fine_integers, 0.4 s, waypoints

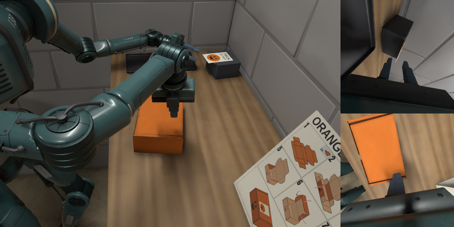R 501 105 148, 4 21 -98, 99 10 6, 0. L 538 580 82, 96 -20 -19, 21 12 97, 30. Base. Camera 552 -490 660, -8 75 -65, 99 14 4
50094,10468,14788,-20147,-22423,-2863,0,53770,57969,8232,13332,12730,8616,2965,0,0,0

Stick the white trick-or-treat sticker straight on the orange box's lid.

50053,10503,14797,-20161,-22428,-2888,0,54591,57898,7992,13341,12779,8638,2965,-2,2,0
